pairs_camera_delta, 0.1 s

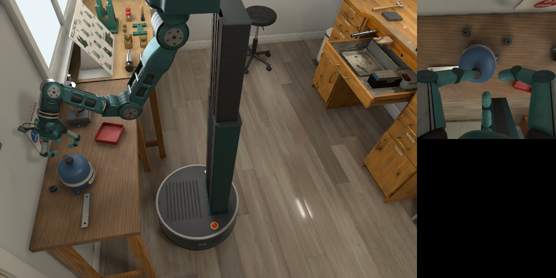R -554 34 1087, -4 63 78, 36 -72 60, 48, tips 0 -33 139, 28 16 136, -27 16 136. Base. Camera 1048, 2 -64 -77

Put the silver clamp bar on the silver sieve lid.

position x=+16 y=+46 z=-18 rotation rx=-0.6 ry=-0.1 rz=-0.7 grip=+2 thumb thumb_x=+0 thumb_y=+0 thumb_z=-1 index index_x=+0 index_y=+0 index_z=-1 middle middle_x=-1 middle_y=+0 middle_z=+0 | base forward=+0 left=+0 turn_left=+0.0
